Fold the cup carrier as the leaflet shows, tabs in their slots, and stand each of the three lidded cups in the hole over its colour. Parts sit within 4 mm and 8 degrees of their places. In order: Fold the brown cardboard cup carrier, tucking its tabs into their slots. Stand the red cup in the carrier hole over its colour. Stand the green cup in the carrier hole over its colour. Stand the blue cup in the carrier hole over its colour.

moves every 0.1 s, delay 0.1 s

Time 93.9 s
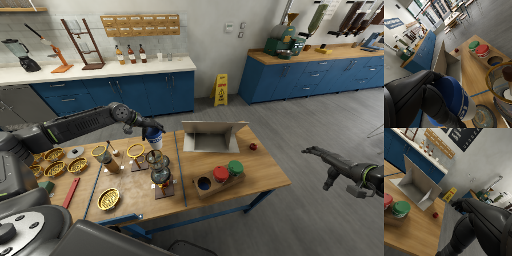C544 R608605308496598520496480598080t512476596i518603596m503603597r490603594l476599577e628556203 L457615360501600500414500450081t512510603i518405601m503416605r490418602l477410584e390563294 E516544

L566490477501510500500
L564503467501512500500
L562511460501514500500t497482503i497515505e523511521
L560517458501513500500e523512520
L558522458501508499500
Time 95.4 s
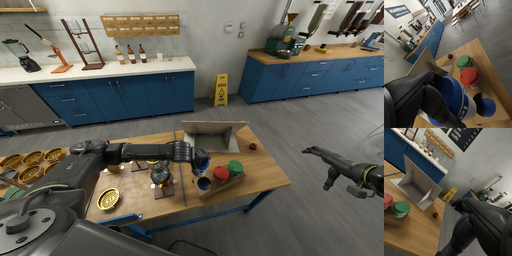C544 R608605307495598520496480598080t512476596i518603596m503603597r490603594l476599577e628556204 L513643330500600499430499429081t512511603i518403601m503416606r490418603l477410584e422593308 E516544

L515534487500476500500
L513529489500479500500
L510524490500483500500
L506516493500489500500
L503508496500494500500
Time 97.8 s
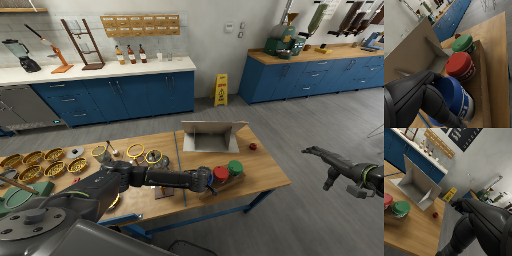C544 R607605308495598520496480598080t512476596i518603596m503603597r490603594l476599577e628556204 L519671326499600500457500410081t513511603i518405602m503417606r490419603l477410584e434608300 E516544

L499512499
L498509499
hold
Lt497483503r502505501
L499500499
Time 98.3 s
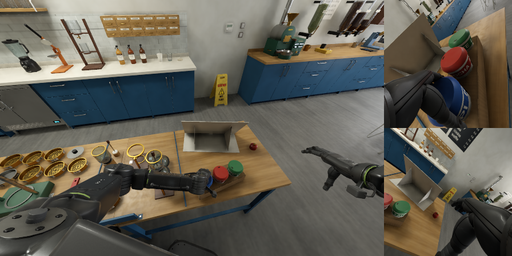C544 R608605308495598520496480598080t512476596i518603596m503603597r490603594l476599577e628556204 L519674326499600501457500410081t513511603i518405601m503417606r490419603l477410584e435610299 E516544

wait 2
Lt498492502i499506503m500506501r501502500
Lt501500500i500501500m500500501r500501500
Lt500501500i500499499m500499500r500499500l500499499
Lt500501500i500499499m500499500r500498500l500498499
Lt500501500i500498499m500498500r501498500l500497498
Li500497498m500498499r501498500l500497498
Lt500505497i500494496m500490496r501488496l500493494
L499497500t499510493i500491492m500485492r500483493l498489490
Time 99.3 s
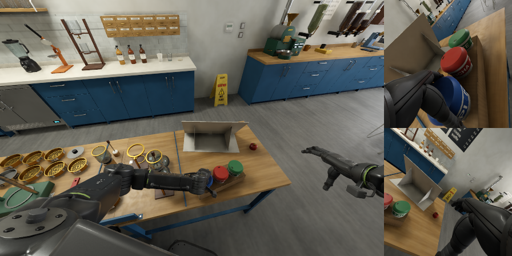C544 R608605308495598520496480598080t512476596i518603596m503603597r490603594l476599577e628556204 L519675326499600500457500410081t513517601i518400598m503411605r490413602l477406581e435610299 E516544

L499478500t501512491i500493494r500481490
L498456500t499505495i500498497m501492494r500491495l499496496e492485513
L496439502500503500500t500500499i500502501r500497498e487477519
L494432505500508500500i500504503l501502502e484470522
L491435510500515500500l501503503
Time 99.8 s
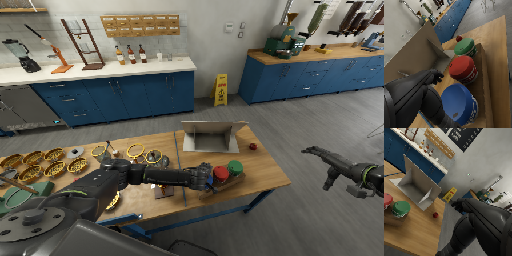C544 R607605308495598520496480598080t512476596i518603596m503603597r490603594l476599577e628556204 L518659327500600501455500411081t513525594i518396594m504398597r490396594l475398574e432604304 E516544

L489440515500520500500t500499501
L487446518500523500500
L486450519500524500500
L487455518500524500500
L488459516500522500500
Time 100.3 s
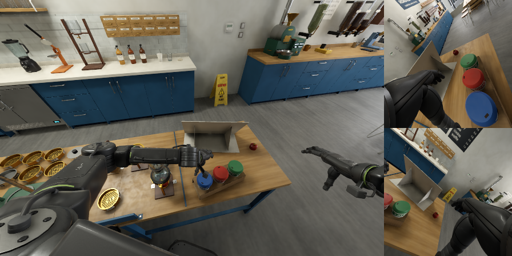C544 R608605308495598520496480598080t512476596i518603596m503603597r490603594l476599577e628556204 L514638333499600501431500428081t513524595i518398596m504397597r490396594l476401576e422589310 E516544

L490464514500519500500
L491470511500515500500
L494480507500510499500
L496489504
hold
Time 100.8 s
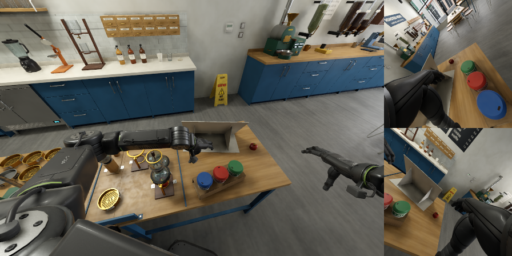C544 R608605308495598520496480598080t512476596i518603596m503603597r490603594l476599577e628556204 L511628337500600501418501443081t513524595i518398596m504397597r490396594l476401576e417581312 E516544

hold
hold
hold
hold
hold
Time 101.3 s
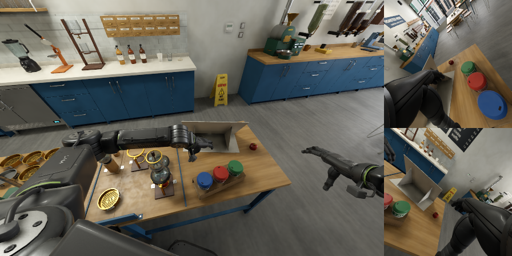C544 R608605308495598520496480598080t512476596i518603596m503603597r490603594l476599577e628556204 L511627338500600501418501443081t513524595i518398596m504397597r490396594l476401576e417581312 E516544

hold
hold
hold
hold
hold
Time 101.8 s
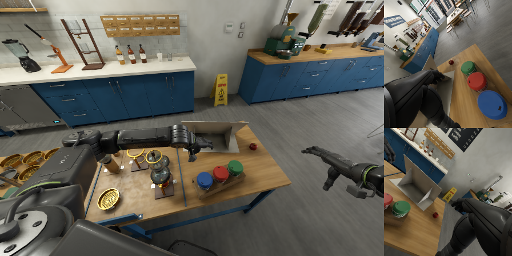C544 R608605308495598520496480598080t512476596i518603596m503603597r490603594l476599577e628556204 L511627338500600501418501443081t513524595i518398596m504397597r490396594l476401576e417581312 E516544

done
